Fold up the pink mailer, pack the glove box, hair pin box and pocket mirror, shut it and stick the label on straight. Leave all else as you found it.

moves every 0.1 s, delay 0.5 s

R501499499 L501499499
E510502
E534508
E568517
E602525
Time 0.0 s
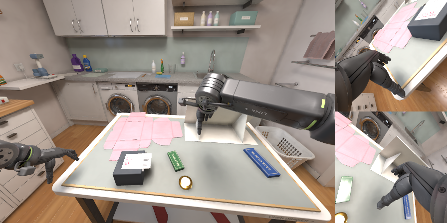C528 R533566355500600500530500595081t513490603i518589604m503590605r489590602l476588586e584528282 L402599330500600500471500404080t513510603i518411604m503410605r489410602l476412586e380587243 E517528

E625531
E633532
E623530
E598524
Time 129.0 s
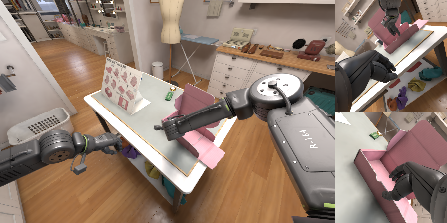C543 R516620350505599514536486592041t513513604i517566605m503566606r490567602l477568592e568539311 L448612319510599510430514430004t513469605i518452605m503452605r489452602l477450592e372563249 E500543

R527494475500475500500e559506467
R527494475500475500500e560511462
R527495475499475500500e558513457
R526495476499475500500e554514453
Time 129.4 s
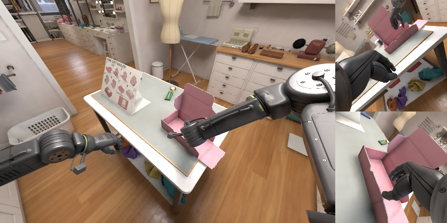C543 R524617343501599514510486599041t513513604i517566605m503566606r490567602l477568592e583533305 L447611319510599510430514430004t513469605i518452605m503452605r489452602l477450592e371563249 E500543

R526495476500475500500e550513449
R526494476500475500500e546514445
R526494475500475500500e540511444
R527494475499475500500e535509443
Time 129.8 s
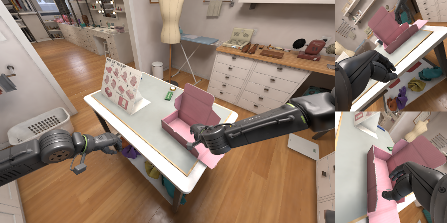C543 R532615335498599514482486597041t513513604i517566605m503566606r490567602l477568592e601535293 L447611319510599510430514430004t513469605i518452605m503452605r489452602l477450592e371563249 E500543

R527494475499475500500e530509443
R527494475499475501500e525517442
R521494480500480501500e518517453
R512496487501487502500
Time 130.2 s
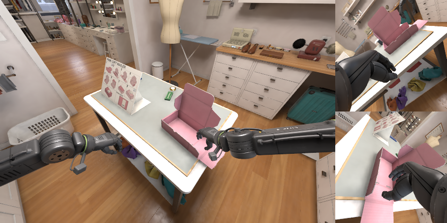C543 R541614327495599513456486589041t513513604i517566605m503566606r490567602l477568592e616539276 L447611319510599510430514430004t513469605i518452605m503452605r489452602l477450592e371563249 E500543

R505498494500494501500
hold
hold
hold
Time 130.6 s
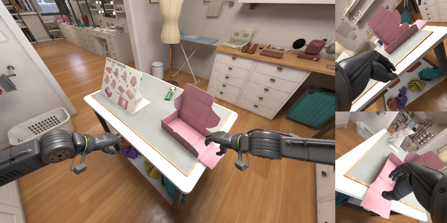C543 R549612320491599510434487574041t513513604i517566605m503566606r490567602l477568592e625544258 L447611319510599510430514430004t513469605i518452605m503452605r489452602l477450592e371563249 E500543

R500499499
B500498501
B498489505
B494475511
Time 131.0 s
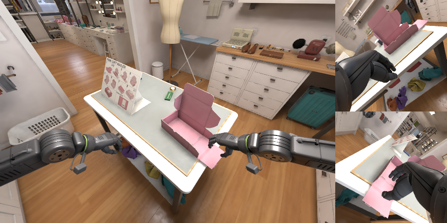C543 R550612318490599510430486570041t513513604i517566605m503566606r490567602l477568592e626546255 L447611319510599510430514430004t513469605i518452605m503452605r489452602l477450592e371563249 E500543

B491460518
B489451521
B489451521
B491459518
B495473512
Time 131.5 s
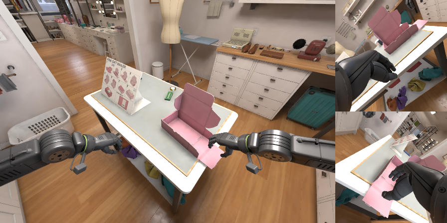C543 R551611318491599510430487571041t513513604i517566605m503566606r490567602l477568592e629545255 L448612319511599510430514430004t513469605i518452605m503452605r489452602l477450592e374563248 E500543

B498487506
B501488504
B503477506
B505461510
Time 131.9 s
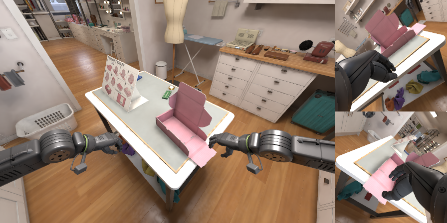C543 R550612319489599510431486571041t513513604i517566605m503566606r490567602l477568592e626545256 L447611319510599510430514430004t513469605i518452605m503452605r489452602l477450592e371563249 E500543

B507450514
B508443516
B508441516
B507443515
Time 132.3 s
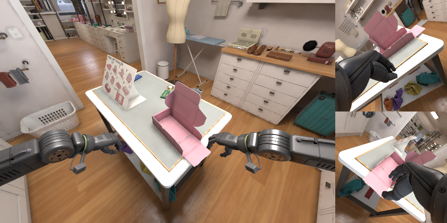C543 R550611319491599510430487570041t513513604i517566605m503566606r490567602l477568592e630545256 L448612319511599510430514430004t513469605i518452605m503452605r489452602l477450592e375563249 E500543

B507451514
B505462511
B503477506
hold
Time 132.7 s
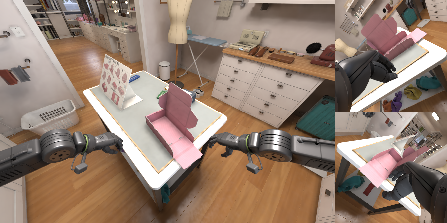C543 R550612319490599510431486571041t513513604i517566605m503566606r490567602l477568592e628545256 L447611319510599510430514430004t513469605i518452605m503452605r489452602l477450592e373564249 E500543

hold
hold
hold
hold
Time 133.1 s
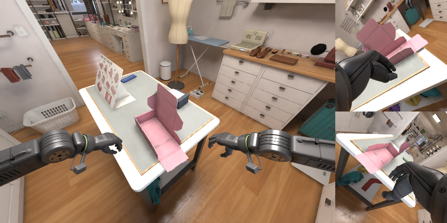C543 R549612318490599510431486571041t513513604i517566605m503566606r490567602l477568592e625545255 L447611319510599510430514430004t513469605i518452605m503452605r489452602l477450592e370563249 E500543

hold
hold
hold
hold
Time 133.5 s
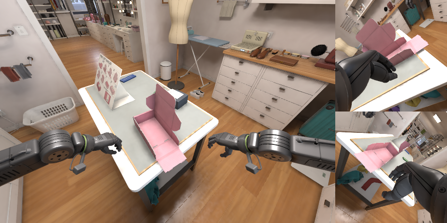C543 R550611318490599510430486571041t513513604i517566605m503566606r490567602l477568592e627545255 L447611319510599510430514430004t513469605i518452605m503452605r489452602l477450592e372563250 E500543

Rt507503501i501505500m500502500
Rt528517498i501517499m500510501r500506501l499501500
Rt543536486i503537490m500532500r499519501l496510498
Rt537551471i504541482m500548490r497542490l493519493
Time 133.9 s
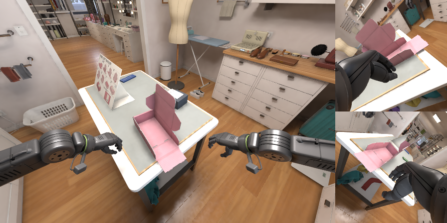C543 R550612319490599510431486571041t513513604i517566605m503566606r490567602l477568592e626545255 L447611319510599510430514430004t513469605i518452605m503452605r489452602l477450592e371563249 E500543

Rt511556462i503530483m500548480r496544482l492526487
Rt492542470i502515489m500530481r497531481l494522485
Ri501508493
Rt490508496i501506494m501504495r499506494
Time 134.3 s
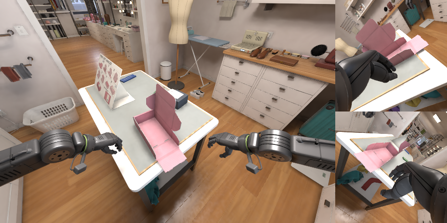C543 R550611319490599510431486571041t531521605i518578605m503573607r489570603l477569592e626545255 L447611319510599510430514430004t513469605i518452605m503452605r489452602l477450592e371563249 E500543

R500500499t495503499r500502498l499504495 Lt500501500m500499500l500499500
R500513501501499501500m500501499r500502499 L505502512t500507500i500494500m500494500r500494500l500494500
R499532504503497503500 L513505531501501500500t500512500i500488500m500488500r500492500l500492500
R499549506505495505500i500500499 L521508548501501499500t500516500i500484501m500486500r500487500l500487500
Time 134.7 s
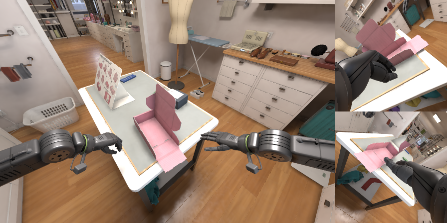C543 R550611319490599510431486571026t554583564i522616587m503626589r486618586l468598578e626545255 L447611319510599510430514430004t513469605i518452605m503452605r489452602l477450592e371563249 E500543

R498558508505493506500r500500499 L525510557501502499500t500513500i500487500m500487500l500488500
R495560511505492506500t501500500r500501498 L527510559i500493500r500490500l500490500
R491558514505492505500e488546524 L527509559
R485553520504492504500r500501499e484545529 L527508559502501499500
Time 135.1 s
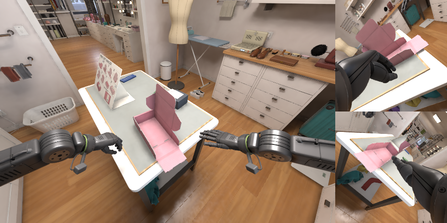C543 R550613319490599510430485570025t547587562i523620582m504629585r485622582l467603572e626546257 L448612321510599510430514430011t513472605i518449605m503449605r489449602l477447592e372568252 E500543

R480547528502492502500t498501500r500502498e478537537 L526509559502501499500
R482534526501494501500r500501498e478525535 L526510559502502499500
R487519518t499500500r500502498e485514523 L526511559
Re493506510 L525520552500501502500
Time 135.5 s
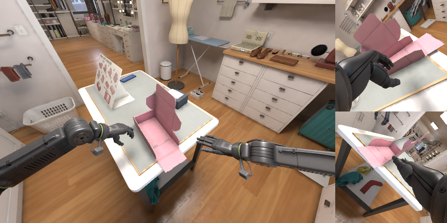C543 R549631322483598514426478564025t548587562i523620581m503629586r485621583l467603571e623555265 L455615338511599510429515432040t513487605i518434605m503434605r489436602l477433592e384585267 E500543

Rr500501498 L525531542497500506500
R500500499501500500500r500501498 L522544529493500510500
L518551519490500513500
Rr500502498 L511547510491500512500
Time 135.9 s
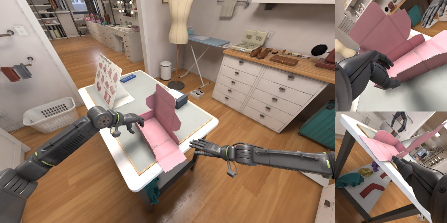C543 R543645330479597514422475557024t547588562i523620581m503629586r485621583l467603571e617564275 L464618357513599510427516433041t513487605i518434605m503434605r489433602l477432592e397591282 E500543

L505536504494500508500
Rr500501498 L502525500
Rr500501498 L500519499
Rr500500499 L500514499
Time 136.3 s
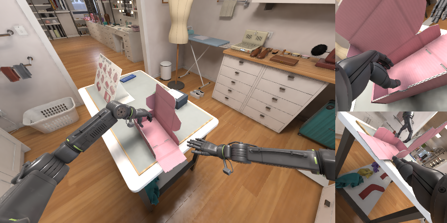C543 R542646331479597515422474557024t546587562i523620581m503629586r486621584l467603571e616565275 L471629370507600505426508433041t513487605i518434605m503434605r489433602l477432592e412593292 E500543

Rr499500500
Rr500499501
hold
hold
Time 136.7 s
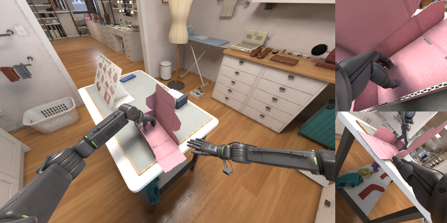C543 R542646331479597515422474557025t547587562i523620581m503629586r485622582l467603571e616565275 L473640372498600497426497433041t513487605i518434605m503434605r489433602l477432592e418595295 E500543

Li500498501
hold
Lm500498501
Li500497501
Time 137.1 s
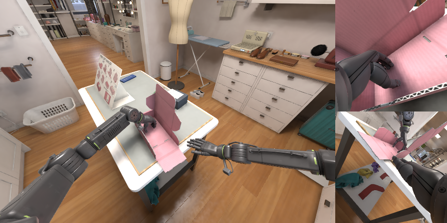C543 R542646332479597515422474557025t547587562i523620581m503629586r485621582l467603571e616565276 L473642372499600498426498433040t513487605i518435605m503435605r489433602l477432592e418595295 E500543

R499500501 Li500496500
hold
Lm500498501
Lm500498501
Li500495501
hold
R494502508500499500500 Lm500497501
R486506520 Li500495500
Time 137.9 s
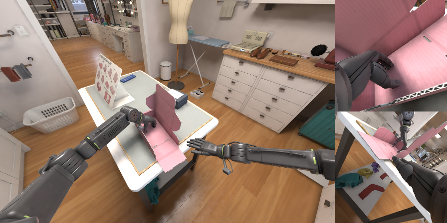C543 R542647332479597515422474557025t547587562i523620581m503629586r485621582l467603571e616565276 L473642372499600499426498433040t513488605i518435605m503434605r489433602l477432592e418595295 E500543

R479510530500498500500 Li500495500
R475512535500497500500 Li500495500
R474509528
R473505515 Li500494500
R471502495500501500500
R469500478500503500500
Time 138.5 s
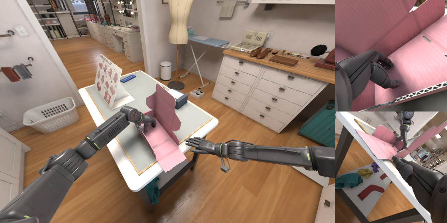C543 R539648337479597515421474556025t547587562i523620581m503629586r485621582l467603571e612566282 L473642373499600499426498433041t513488605i518435605m503434605r489433602l477432592e418595295 E500543

R466497475501506500500 Li499494501
R464494481501509500500i500499501
R463492489501513500500i502499501e490541487
R463492494501516500500i502499501
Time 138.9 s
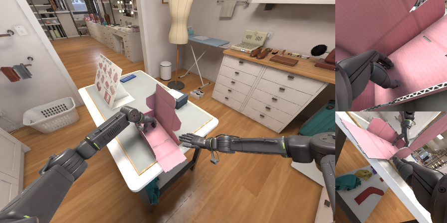C543 R531651343479597514420474554025t547587562i523620581m503629586r485621582l467603571e605569289 L474642372499600499426498433041t513488605i518434605m504434605r489433602l477432592e418595295 E500543

R466493497501518500500i501501500m502501499
R468494498501518500500m503502498
R471495498501519500500i500501499m503503497
R472496498501519500500m502503497 Li500495500
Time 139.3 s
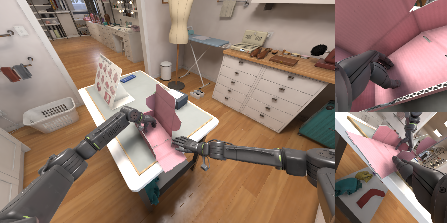C543 R520650337480597516425475561024t547587562i522619582m502628587r485621582l467603571e605581283 L473642372499600499426498433042t513488605i517433605m503434605r489433602l477432592e418595295 E500543

R473497500501519501500m501502497 Lm500498501
R473497502501519501500m500502497
R474497504501519500500m499501498 Li500496501
R474498505500519500500m499500501r500502499
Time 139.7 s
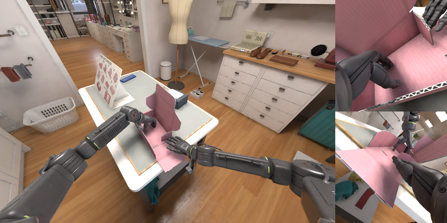C543 R510648336484597519438475574024t547587562i523620582m504628587r485621582l467603571e599593282 L473642373499600499426498433042t513488605i517433605m503434605r489433602l477432592e418595295 E500543

R477498506500518500500m499499502e463517506
R480499507500517500500r499501498e465514506 Lm500498501
R484499509501516500500r499499501e468511506
R486500510501516499500r499501498
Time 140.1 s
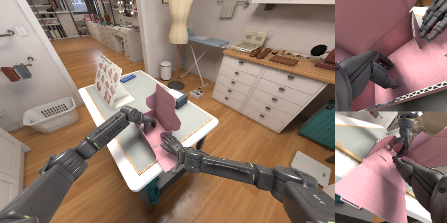C543 R502647336488597523455474586025t547587562i523621581m505630584r486620583l467603571e589602282 L473642373499600499426498433042t513488605i517433605m503434605r489433602l477432592e418595295 E500543

R489500510500514499500
R494500509500511500500 Li500497500
R503499497500501500500r499503495
R514499481500490500500r499503495
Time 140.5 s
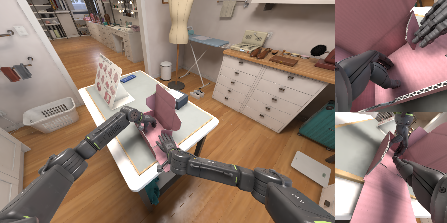C543 R495646339492597525473474593025t547587562i523621581m504629585r486620584l467603571e578607284 L474642373499600499426498433042t513488605i518433606m503434605r489433602l477432592e419595295 E500543

R524497463500481500500r499503495 Li500497500
R531496451500478500500r499503495e559485480
R530495442500480500500m500499501r500501498e555485476 Lm499498501
R524494436499486500500m499500500r500500499e544490473 Li500497500
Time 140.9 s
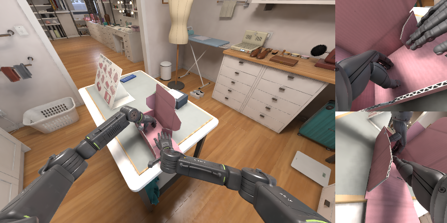C543 R493646341496597526485474595025t547587562i523621581m504629585r486620584l467603571e571609284 L474642373499600499426498433042t513488605i518433606m504434605r489433602l477432592e419595295 E500543

R507497433499497500500e517508471
R487499433499508500500m500500499r501500500e483535460
R468502442500516501500r500503496e448561430
R457505453499519500500e424567406
